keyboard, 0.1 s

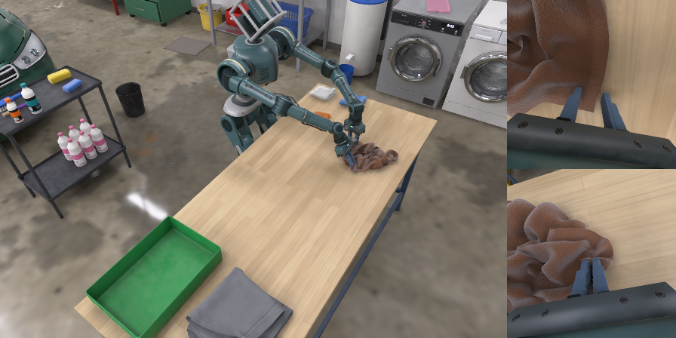R 447 1328 1397, 45 83 -33, -60 0 -80, 7. L 487 1336 1581, 5 100 -5, -60 7 80, 34. Base. Camera 1350, -3 69 72, 100 4 0

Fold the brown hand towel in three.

-
